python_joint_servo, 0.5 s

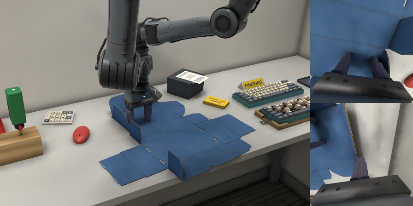R joints 16 -10 -22 60 4 -84 109, 460 -41 873, -10 -1 -99, 99 1 -10, 0. L joints -1 8 -37 80 -20 -73 58, 315 62 815, -1 0 -100, -2 100 0, 60. Torso joints 650. Base. Camera -701 687 1518, 73 -50 -47, -56 -83 1
right.servo_j([0.285, -0.166, -0.382, 1.044, 0.066, -1.466, 1.906])
right.gripper.move(0.000)
left.servo_j([-0.021, 0.139, -0.641, 1.389, -0.358, -1.276, 1.009])
left.gripper.move(0.060)
torso.move(0.650)
base.move(0.000, 0.000, 0.000)

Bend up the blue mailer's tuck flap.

right.servo_j([0.188, -0.155, -0.388, 1.141, 0.073, -1.539, 1.892])
left.servo_j([-0.009, 0.140, -0.653, 1.361, -0.345, -1.251, 1.008])
torso.move(0.649)
